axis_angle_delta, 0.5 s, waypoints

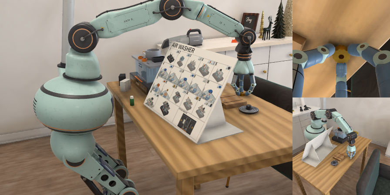R 634 -162 18, 0 0 -100, 100 5 0, 25, tips 0 -20 148, 17 10 148, -19 11 147. Base. Camera -182 -1335 496, 28 90 -34, 95 -31 -4

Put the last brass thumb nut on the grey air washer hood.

position: -0.9 0.7 2.5; rotation: 0.00 0.00 1.00 8.3; gripper: 0.8; thumb: 0.0 0.7 -0.3; index: -0.6 -0.4 -0.4; middle: 0.8 -0.5 -0.4
base: 0.0 0.0 0.0
